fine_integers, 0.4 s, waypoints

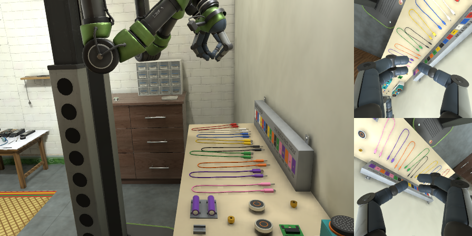R 411 -127 1161, 1 17 -99, -77 63 10, 17, tips 0 -18 130, 12 16 130, -12 16 130. L 384 40 1160, 11 -8 -99, 82 57 5, 16, tips 0 17 130, 12 -16 130, -12 -16 130. Base. Camera 480 -993 1225, -21 94 -27, 98 20 -5
41143,-12668,116059,-13005,27568,2275,1698,0,-1763,12968,1152,1645,13027,-1151,1645,13027,38414,3990,115972,13956,26583,-270,1613,0,1747,12952,1151,-1576,13013,-1152,-1576,13013,0,0,0

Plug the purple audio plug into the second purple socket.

41080,-12692,116095,-13002,27564,2277,1716,0,-1784,12978,1151,1670,13041,-1152,1671,13041,38351,3967,116009,13951,26573,-274,1679,0,1808,12962,1151,-1604,13028,-1151,-1604,13028,7661,-9244,17
